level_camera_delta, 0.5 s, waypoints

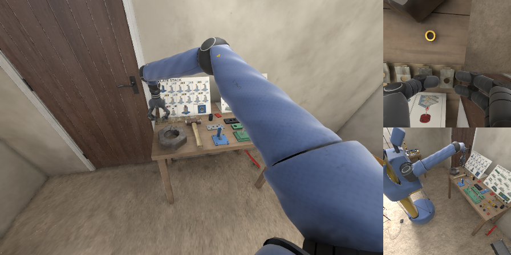R -243 552 799, -2 100 -1, -99 -2 -16, 31, tips 0 -27 159, 15 26 160, -15 26 160. Base. Head -14 38. Camera 1380, 0 62 78, 100 0 0

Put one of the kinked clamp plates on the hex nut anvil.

R500511503500500500499t500502500i500498500m500498500 B500500500
